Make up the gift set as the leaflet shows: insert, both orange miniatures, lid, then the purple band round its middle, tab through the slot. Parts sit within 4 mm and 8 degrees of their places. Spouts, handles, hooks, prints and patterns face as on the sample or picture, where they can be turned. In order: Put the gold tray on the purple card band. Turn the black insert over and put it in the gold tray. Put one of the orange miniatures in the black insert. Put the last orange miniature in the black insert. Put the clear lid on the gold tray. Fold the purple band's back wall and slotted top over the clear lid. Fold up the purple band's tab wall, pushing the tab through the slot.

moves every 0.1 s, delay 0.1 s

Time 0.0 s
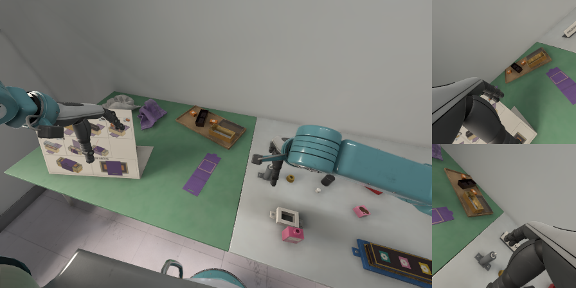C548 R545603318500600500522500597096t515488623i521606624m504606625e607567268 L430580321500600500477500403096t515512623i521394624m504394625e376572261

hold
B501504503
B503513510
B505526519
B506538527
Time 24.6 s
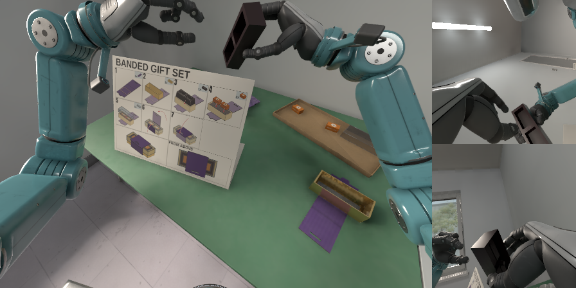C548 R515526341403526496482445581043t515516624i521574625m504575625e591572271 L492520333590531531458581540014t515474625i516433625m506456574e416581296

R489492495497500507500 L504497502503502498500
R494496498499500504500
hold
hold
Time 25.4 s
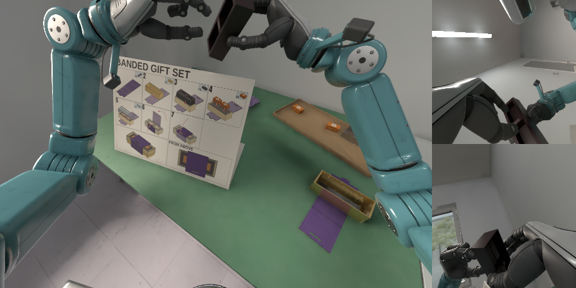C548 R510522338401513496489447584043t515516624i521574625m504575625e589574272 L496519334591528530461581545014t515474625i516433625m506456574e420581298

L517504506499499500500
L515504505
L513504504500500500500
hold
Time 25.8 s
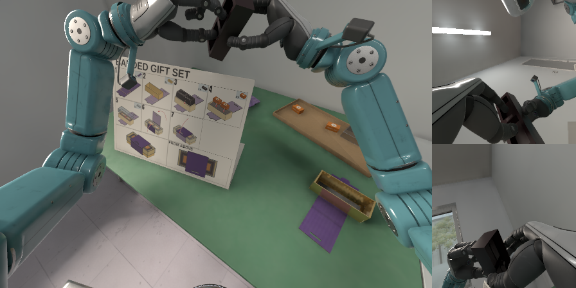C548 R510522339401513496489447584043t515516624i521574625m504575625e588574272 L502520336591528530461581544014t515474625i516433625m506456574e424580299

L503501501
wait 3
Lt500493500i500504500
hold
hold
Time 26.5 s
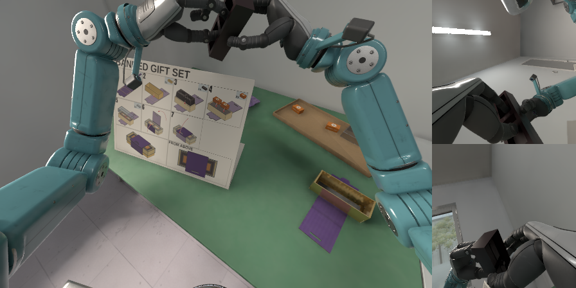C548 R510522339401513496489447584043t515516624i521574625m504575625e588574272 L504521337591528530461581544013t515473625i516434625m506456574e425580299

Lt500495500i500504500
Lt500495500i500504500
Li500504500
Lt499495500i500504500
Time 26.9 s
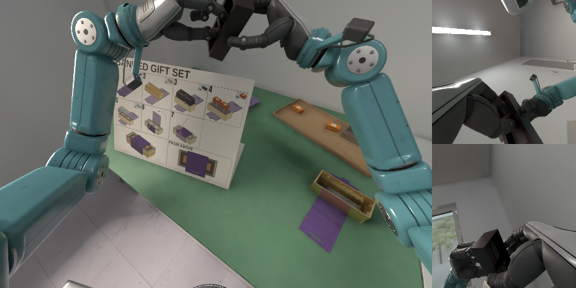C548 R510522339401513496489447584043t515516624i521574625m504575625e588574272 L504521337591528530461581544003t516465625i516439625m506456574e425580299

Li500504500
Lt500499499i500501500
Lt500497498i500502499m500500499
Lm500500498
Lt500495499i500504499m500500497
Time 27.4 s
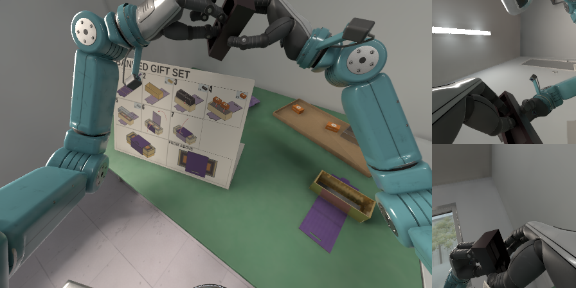C548 R510522339401513496489447584043t515516624i521574625m504575625e589574272 L504521337591528530461581544000t515463625i516441626m506456574e425580299

hold
hold
hold
R500501500t500502500
Rt500501500i500499500m500499500
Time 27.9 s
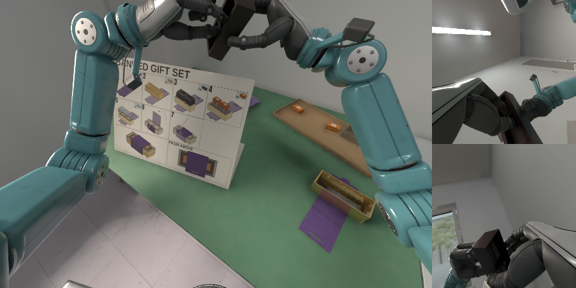C548 R510522339401513496489447584043t515516624i521574625m504575625e588574272 L504521337591528530461581544000t515463625i516442626m506456571e425580299

R500501500t500499500i500501500m500501500
Rt500499500i500502500m500502500
Rt500498500i500503500m500502500
Rt500497500i500503500m500503500
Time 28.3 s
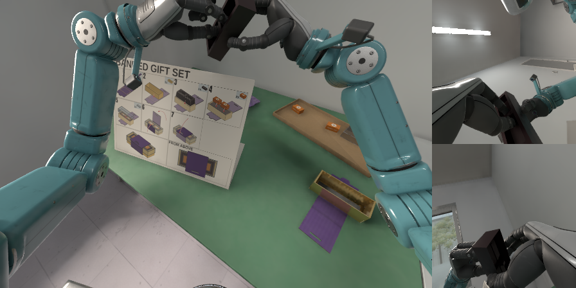C548 R510522339401513496489447584046t515515624i521576625m504576625e588574271 L504521337591528530461581544000t515463625i516442626m506456571e425580299

Rt500494500i500506500m500507500
Ri500507500
R504499500m500505500
R510498500
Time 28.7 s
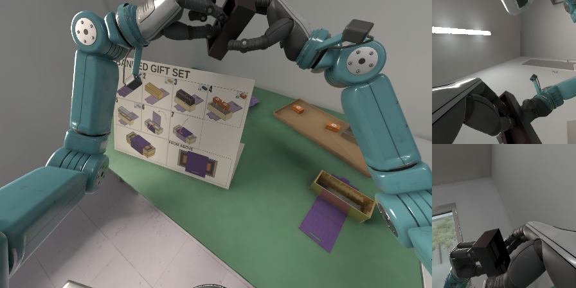C548 R510522338401513496489447584057t515510624i521582625m504583625e588574271 L504521337591528530461581544000t515463625i516442626m506456571e425580299

R517497501
R521497501
R519497501
R513498501
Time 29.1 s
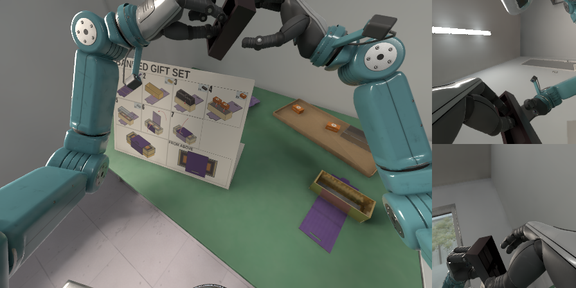C548 R517521339401513496489447584059t515510624i521584625m504584625e591574270 L504521337591528530461581544000t515463625i516442626m506456571e425580299

R507499501
hold
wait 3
B500499499
B499496489
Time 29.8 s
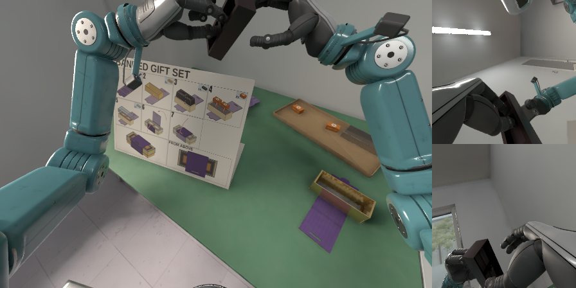C548 R520520339401513496489447584059t515510624i521584625m504584625e592573270 L504521337591528530461581544000t515463625i516442626m506456571e425580299

B497492472
B495488457
B494486452
B495488458
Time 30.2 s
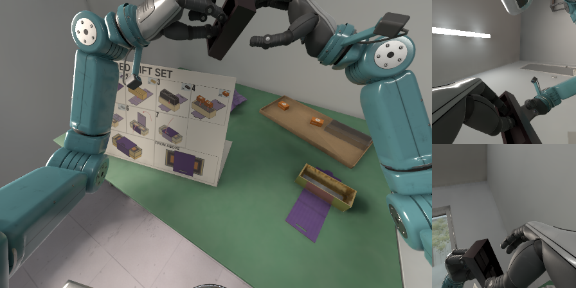C548 R520520339401514496489447584059t515510624i521584625m504584625e592573270 L504521337591528530461581544000t515463625i516442626m506456571e426580299

B497493474
hold
hold
hold
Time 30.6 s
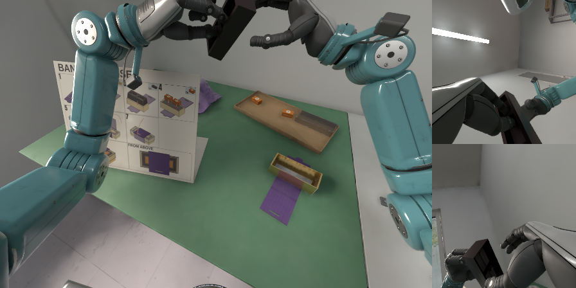C548 R520520339401513496489447584059t515510624i521584625m504584625e592573270 L504521337591528530460581544000t515463625i516442626m506456571e425580299

hold
hold
hold
R505500503 L503504498500501502500
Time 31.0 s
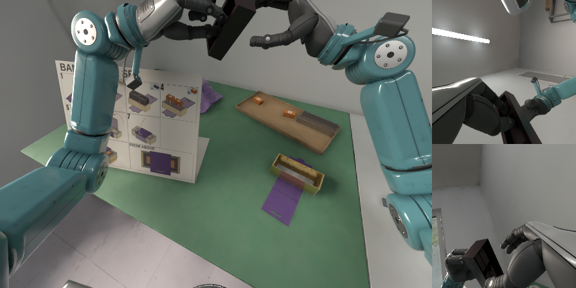C548 R520520339401513496489447584059t515510624i521584625m504584625e592573270 L504521337591528530461581544000t515463625i516442626m506456571e425580299

R513500508 L508508496500501505500
R523500515 L516514493500502509500
R531500520 L522521490499503513500
R535500522 L528528487499504517500
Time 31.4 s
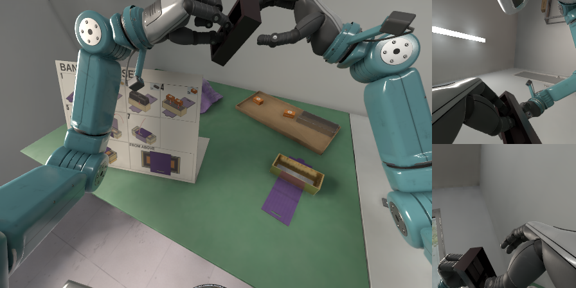C548 R525520342401513496489447584059t515510624i521584625m504584625e592572270 L507524335589535528456578545000t515463625i516442626m506456571e425580300

R534500521 L532531484499504520500
R526500517 L534533483499505521500
R517499511 L534533483499505521500
R509499505 L534533483499505521500
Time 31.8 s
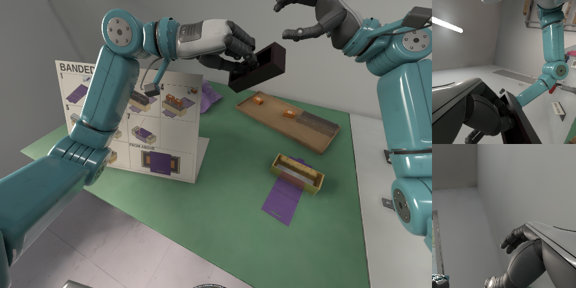C548 R538520351401513496489447584059t515510624i521584625m504584625e592567273 L520538328578558522439564547000t515463625i516442626m506456571e428575303

L534533483499505521500
L535534483499505521500
L535534483498505521500
L535534483499504520500
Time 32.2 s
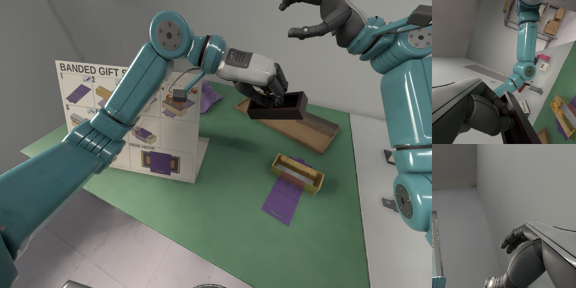C548 R541520352401513496489447584059t515510624i521584625m504584625e592566274 L534553321558580516426543551000t515463625i516442626m506456571e438569307

L535534484499504520500
L535534483499505520500
L535535484499505520500
L530535486499504517500
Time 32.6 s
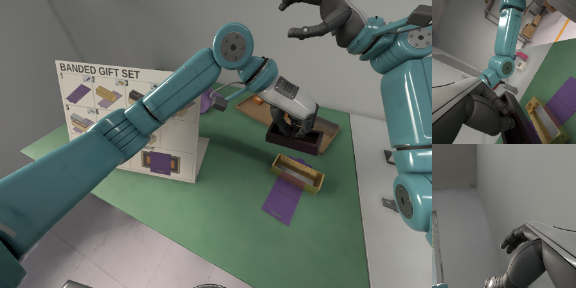C548 R540520352401513496489447584059t515510624i521584625m504584625e592566274 L547569314532594511420521556000t515462625i516442626m506456571e454563308

L523534488500503513500e529490494
L513527493500502508500e513491498
L506518498e502493501
L502509500
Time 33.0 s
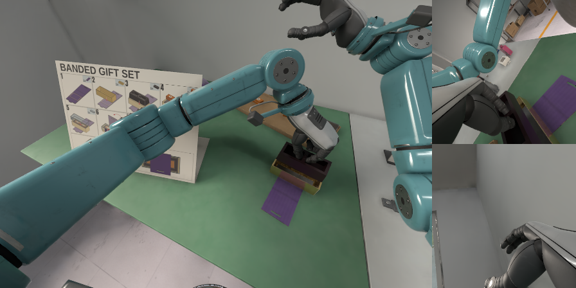C548 R540520352401513496489447584059t515510624i521584625m504584625e592566274 L556583309513599510420505560000t515462625i516442626m506456571e467558306

L500503500
R500500500 L500500499500500500500
L500500500
hold
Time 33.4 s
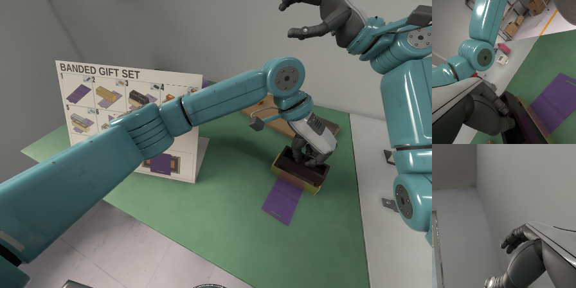C548 R541520352401513496489447584059t515510624i521584625m504584625e592566274 L557585309513599510420504560000t515462625i516442626m506456571e467558307

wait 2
R499500501
hold
R499500500
hold
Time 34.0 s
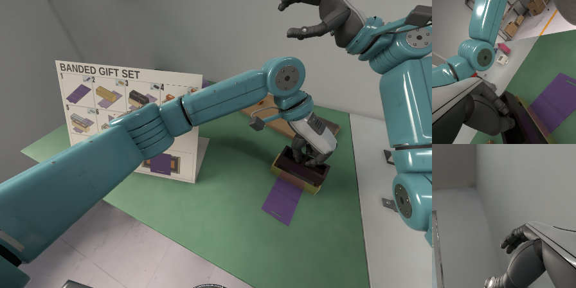C548 R540520352401513496489447584059t515510624i521584625m504584625e591566274 L557585309513599510420504560000t515462625i516442626m506456571e467558307

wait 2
L500501500499499499500
L499503500498498498500
L499505501497497498500
L500506501
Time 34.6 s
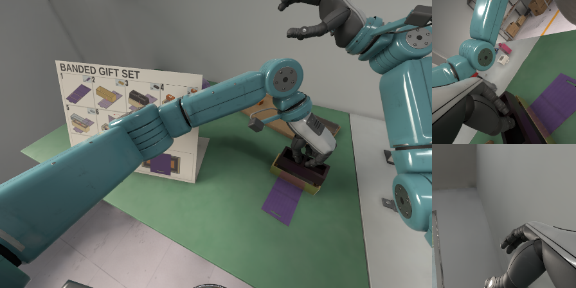C548 R540520352401513496489447584059t515510624i521584625m504584625e591566274 L557586309514599508419506559000t515462625i516442626m506456571e466559307

L500506500
L499505500
L498503501501500500500
L499502501502500501500
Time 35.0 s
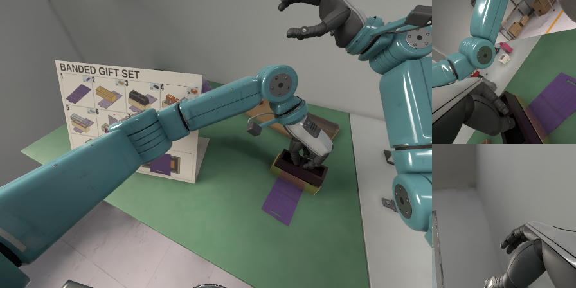C548 R540520352401513496489447584059t515510624i521584625m504584625e591566274 L557588309515599507418508557000t515462625i516442626m506456571e465561306

L500502500502499503500
L501502499501499503500
L501502499500500503500
L501503500496500504500e506494500
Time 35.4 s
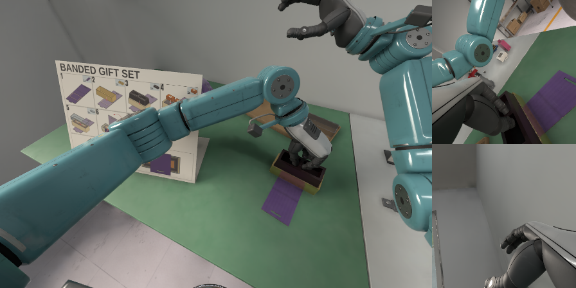C548 R540520352401513496489447584059t515510624i521584625m504584625e591566274 L556589309512599509418504557000t515462625i516442626m506456571e466560306

L502504501493500505500e510489499
L503505502493500505500e511489498
L502505502495500504500e509493498
L501506502496500503500e507497498
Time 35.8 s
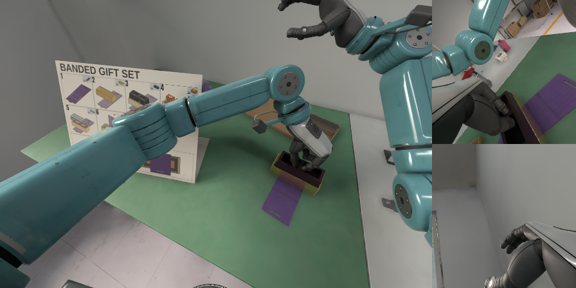C548 R540520352401513496489447584059t515510624i521584625m504584625e591566274 L557591309505600502418503557000t515462625i516442626m506456571e469556306

L501506502497500502500e505498498
L501506501e503499499
L501506500e501500500
L500506500e500501500
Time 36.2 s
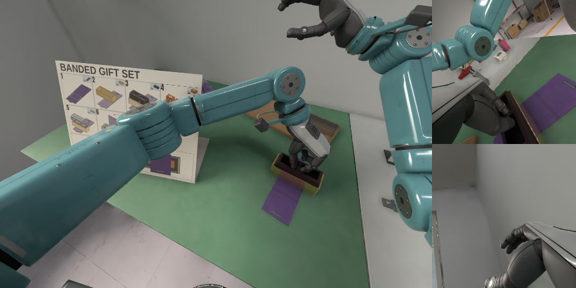C548 R540520352401513496489447584059t515510624i521584625m504584625e591566274 L557593309502600497417503556000t515462625i516442626m506456571e472555305

L500506500e499501500
L500506500e499500501
L500506500e499500501
L500505500
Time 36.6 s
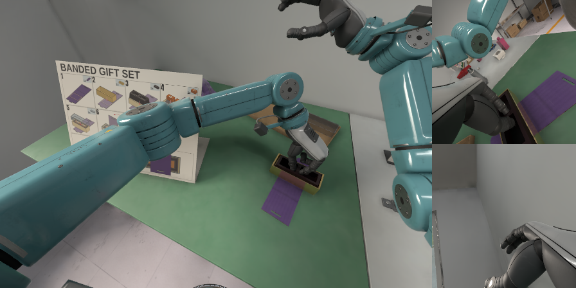C548 R540520352401513496489447584059t515510624i521584625m504584625e591566274 L557596309502600498417503556000t515462625i516442626m506456571e471556305

hold
hold
hold
Rt500506500i500495500m500496500 L500501500t501498499i500502499
Rt500507500m500490500 Lt500499500i500501500e499496501
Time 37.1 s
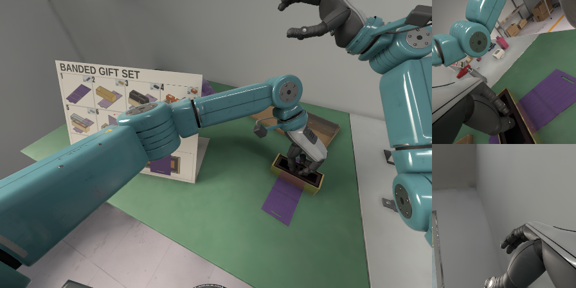C548 R540520352401513496489447584059t515510624i521584625m504584625e591566274 L557597309502600498417503556000t515462625i516442626m506456571e471556305

Ri500495500m500493500 Lt500501500i500499500
Rt500505500i500495500m500495500 Lt500502500i500498500
Ri500495500m500497500 L500501501t500502500i500497500
Rt500503500i500495500 L500500501t500503500i499497500
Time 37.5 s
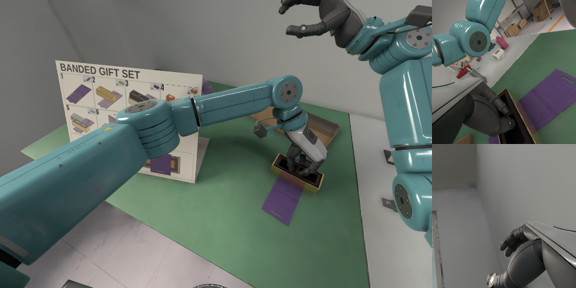C548 R540520352401513496489447584045t515517624i521577625m504576625e591566274 L557597309502600498417503556001t515464625i516440626m506456571e471555306

Rt500501500i500499500m500499500 L500494500t500506500i499495500m500500501e500492502
Rt500502500i500499500m500499500 L499485499t500505500i499497500m500500502e498482505
Rt500499500 L495475496i500499500e492475507
Rt500502500i500499500 L490467493m500500502e486474508
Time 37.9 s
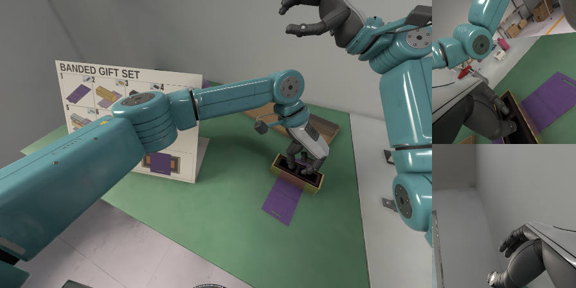C548 R540520352401513496489447584040t515519624i521574625m504574625e591566274 L557593309502600498417503556008t515469625i515436626m506456573e471551306

L482462487e478477509
Ri500499500m500499500 L476461482e472480509
Rt500502500i500499500 L472462480e470480508
Rt499500500m500501500 L472463479e471481506
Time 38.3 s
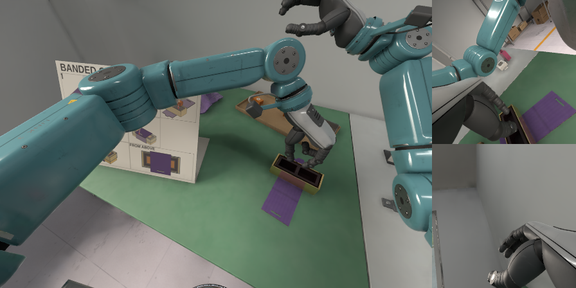C548 R540520352401513496489447584038t515520624i521573625m504573625e591566274 L549578303502600498417503556008t515470625i515437626m506456574e462541310

Rm500501500 L473465480e475482504
Ri500501500 L476469482e479484502
L482477487e485487500
L489486492
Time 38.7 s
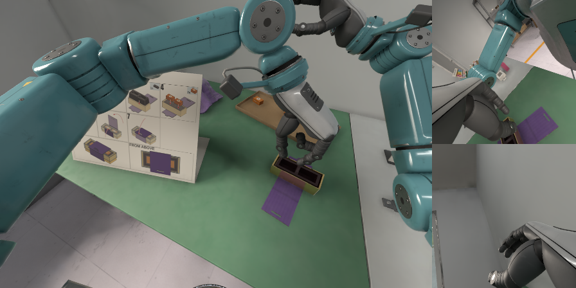C548 R540520352401513496489447584038t515520624i521573625m504573625e592566274 L538563295502600498417503556008t515470625i515437626m506456574e450533312

L495493496
hold
hold
L500500500
hold
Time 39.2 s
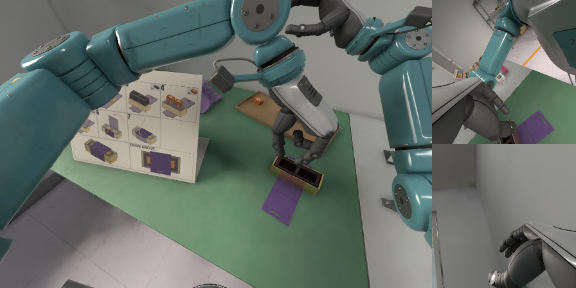C548 R540521352401513496489447584039t515520624i521574625m504573625e591566274 L536561294502600498417503556008t515470625i515437626m506456574e448531312

B501504504
B504514514
B509528529
B513541542
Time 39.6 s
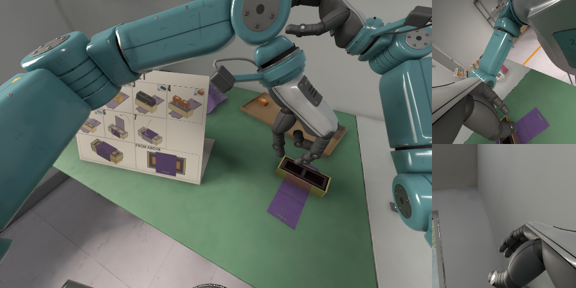C548 R540521352401513496490447584039t515520624i521574625m504573625e593566272 L536561294502600498417502556008t515470625i515437626m506456574e450532312

B515550551
B515554555
Rt501500500 B515553555
B514548550
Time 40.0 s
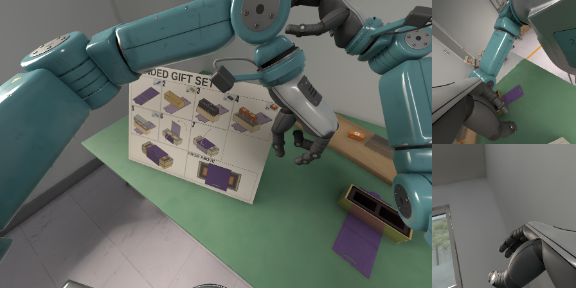C548 R540521352401513496489447584039t515520624i521574625m504573625e596566270 L536561294502600498417503556008t515470625i515437626m506456574e453531311

B511539540
B507526527
B503512513
hold
